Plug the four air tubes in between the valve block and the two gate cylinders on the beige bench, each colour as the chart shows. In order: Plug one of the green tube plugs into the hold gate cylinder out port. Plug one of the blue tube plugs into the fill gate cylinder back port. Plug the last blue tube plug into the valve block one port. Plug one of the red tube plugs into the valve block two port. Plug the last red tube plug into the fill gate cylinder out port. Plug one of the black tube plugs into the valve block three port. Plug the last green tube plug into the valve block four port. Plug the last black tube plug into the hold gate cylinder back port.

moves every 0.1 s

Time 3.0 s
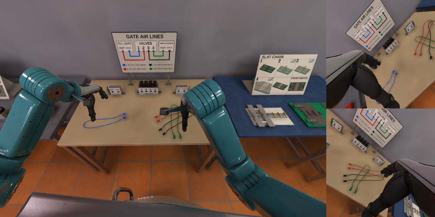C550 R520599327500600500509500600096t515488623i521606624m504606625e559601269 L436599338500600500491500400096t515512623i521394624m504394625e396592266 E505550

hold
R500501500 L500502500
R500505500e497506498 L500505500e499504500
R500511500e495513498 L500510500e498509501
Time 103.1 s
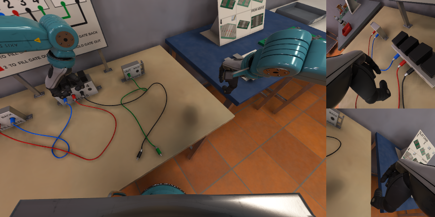C556 R551587333500600500494500600010t517529606i518565607m506544574e621541278 L417595332515599508584483551010t517471606i517434608m507456574e391523286 E499556

R461509504500472500500
R461509502500471501500
R461509498500471501500
R462510494500471501500
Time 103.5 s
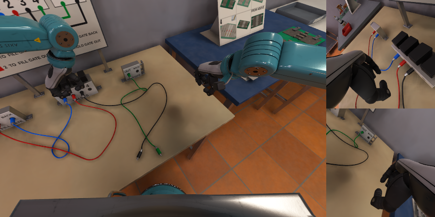C556 R534590333501600500453501588010t517529606i518565607m506544574e615543284 L417595332515599508584483551010t517471606i517434608m507456574e391523286 E499556

R463510489500471501500e487503512
R464510486500471501500e487502512
R466510482500472501500
R468510478500472500500
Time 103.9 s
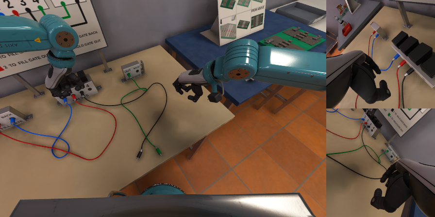C556 R519595326500600500421500561010t517529606i518565607m506544574e609545290 L417595332515599508584483551010t517471606i517434608m507456574e391523286 E499556

R471510474500471500500
R473510472500471501500
R474510471500471501500
R474511471500471500500
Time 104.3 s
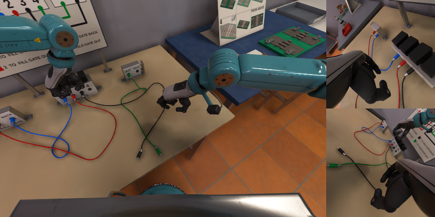C556 R507599314500600500402500522010t517529606i518565607m506544574e603548294 L417595332515599508584483551010t517471606i517434608m507456574e391523286 E499556

R474511471500471500500
R475511470500471500500e475505513
R476512470500471500500
R478515470500471500500
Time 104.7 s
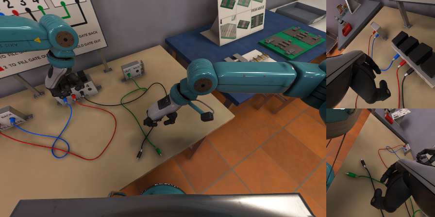C556 R497604302500600501402500479010t517529606i518565607m506544574e592550299 L417595332515599508584483551010t517471606i517434608m507456574e391523286 E499556

R481519472499471500500
R485522474499473500500
R492524480500481500500
R499522487500490501500
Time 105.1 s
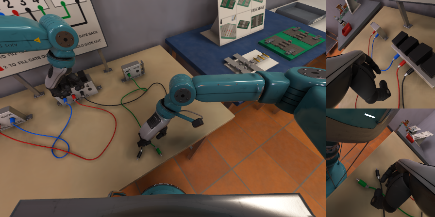C556 R492614292500600500414500448010t517529606i518565607m506544574e582557302 L417595332515599508584483551010t517471606i517434608m507456574e391523286 E499556

R501513494500496501500
R501505498
hold
hold
R502502498
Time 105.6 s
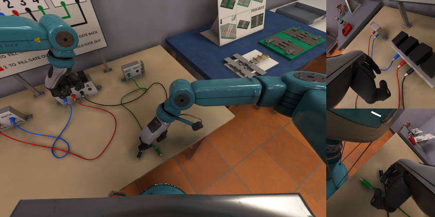C556 R492616291499600500415499447010t517529606i518565607m506544574e582559301 L417595332515599508584483551010t517471606i517434608m507456574e391523286 E499556

R504505495
R506509491500499499500
R507511490
R505512493e504502498
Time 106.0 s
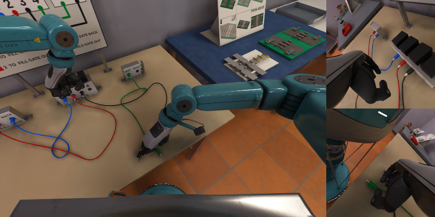C556 R494619288500600500416500446010t517529606i518565607m506544574e583561300 L417595332515599508584483551010t517471606i517434608m507456574e391523286 E499556

R503512496
R501510499
R501507499
R500503500
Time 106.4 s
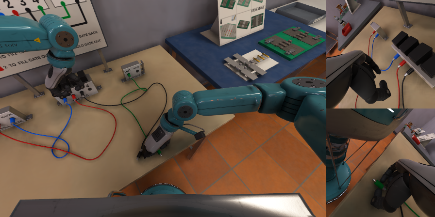C556 R495624286500600500416500446010t517529606i518565607m506544574e584562299 L417595332515599508584483551010t517471606i517434608m507456574e391523286 E499556

hold
Ri500500501
hold
Rt500502500i500498501
Rt500505501i500496501
R500502500500500499500t500504500
Rt500503500i500495500
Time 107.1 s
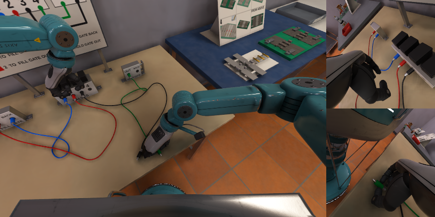C556 R495624286500600500416500446005t517533607i518562607m506544574e583562299 L417595332515599508584483551010t517471606i517434608m507456574e391523286 E499556

R501502501t500502500i500495501
hold
Rt500502500i500498501
Rt501501498i501497498
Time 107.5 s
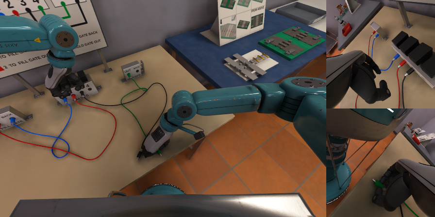C556 R495623286501600500416500446002t517534607i518559608m506544574e583562299 L417595332515599508584483551010t517471606i517434608m507456574e391523286 E499556

Rt501509494i502490494m500500497
Rt502516490i503484490
R501500500t502517490i503484490m500500497
R501492500500503500500t502518490i503483490m500500497
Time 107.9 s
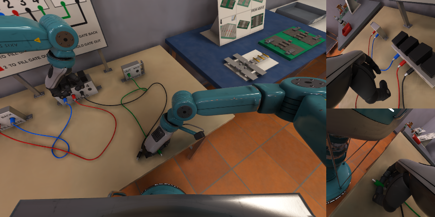C556 R495624286501600500416501446000t518536604i520557606m506544571e583562299 L417595332515599508584483551010t517471606i517434608m507456574e391523286 E499556

R500484501501507501500m500500497
R500482502501516500500m500500497
R500485503500525499500i503483489m500500497
R500487505500529499500
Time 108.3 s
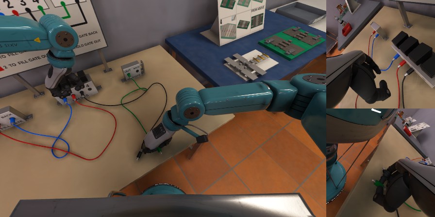C556 R495617287502600500406502466000t517536605i519556607m506544568e587559299 L417595332515599508584483551010t517471606i517434608m507456574e391523286 E499556

R501488508500530499500t503517490m500500497
R501489510500531498500
R501491511500531497500m500500497
R502493513499531496500
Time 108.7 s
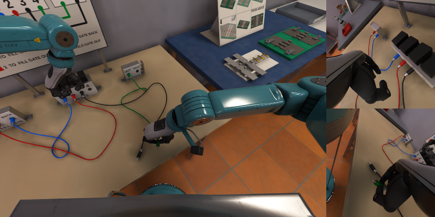C556 R496613291504600499401504510000t517536605i519556607m506544565e590561297 L417595332515599508584483551010t517471606i517434608m507456574e391523286 E499556

R502494514499530496500
R501495514499530496500m500501499
R501496514498530496500
R502497515497531496500e486502504
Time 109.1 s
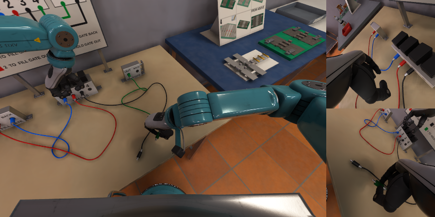C556 R497610297509599494415511552000t517536605i519557607m506545563e586563298 L417595332515599508584483551010t517471606i517434608m507456574e391523286 E499556

R502497515497530496500
R502497515497530496500
R503498515496530497500
R503498515495530497500
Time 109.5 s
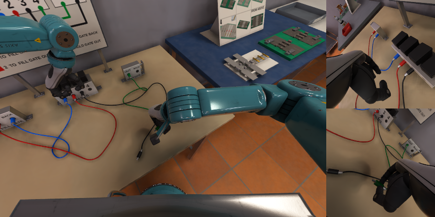C556 R498609304509598484447518583000t517536605i519557607m506545563e580565299 L417595332515599508584483551010t517471606i517434608m507456574e391523286 E499556

R503499515495530498500
R503499515495530498500e486502503
R503499515495529498500e487501503
R503499516495529499500e489501502
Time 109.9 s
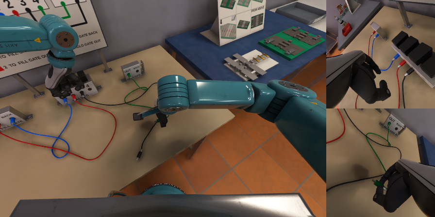C556 R499609310502596473488527596000t517536605i519557607m506545563e574566300 L417595332515599508584483551010t517471606i517434608m507456574e391523286 E499556

R504500515495530500500e492492505
R504500515495530501500e495481509
R504499515495530501500e497477509
R504499515495530502500t504517491i504483488e497480507
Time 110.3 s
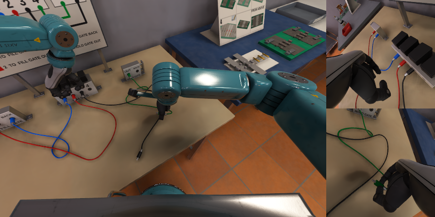C556 R500608316488594468530534589000t517536605i519557607m506545563e571560303 L417595332515599508584483551010t517471606i517434608m507456574e391523286 E499556

R504499514496530502500e498486505
R504499514497530503500e498494502
R504499514497530503500e499492502
R505499513498530502500e499494502
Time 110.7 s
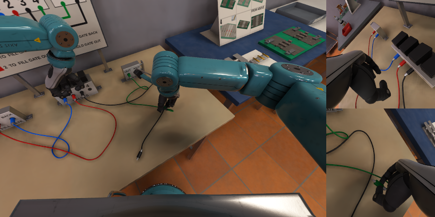C556 R501608322470591472564541565000t518536605i519557607m506545563e571556304 L417595332515599508584483551010t517471606i517434608m507456574e391523286 E499556

R504499513499530502500e498500501
R503499513499530503500e497505499
R504499513499530502500e497505499
R504499512499530502500e496504499
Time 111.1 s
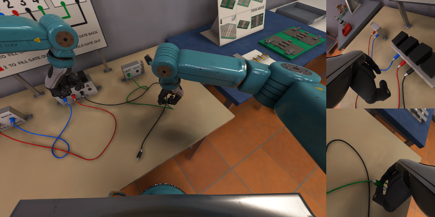C556 R502607328458590487584544531000t518536605i519557607m506545563e570556304 L417595332515599508584483551010t517471606i517434608m507456574e391523286 E499556

R503499512500529501500
R502500510500524500500
R501500507500517500500
R501500503500509500500
